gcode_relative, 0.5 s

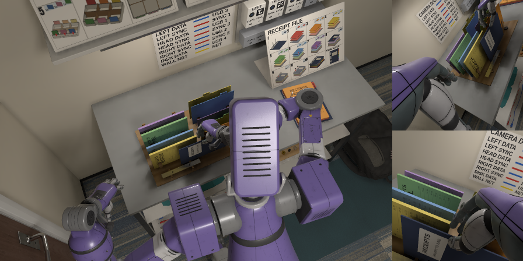R 435 46 178, 6 32 -95, 99 11 10, 13, tips 15 33 125, 24 61 125, 6 61 126, -10 40 66. L 240 420 301, 0 0 -100, -86 51 0, 96, tips 15 12 123, 21 -106 124, 4 -106 125, -13 -107 122. Base. Camera -161 211 1432, 45 -11 -89, -30 -95 -4

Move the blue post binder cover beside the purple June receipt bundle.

T1 G91 G1 X0.4 Y0.2 Z-22.0 A0.0 B0.0 C0.0 S13.4
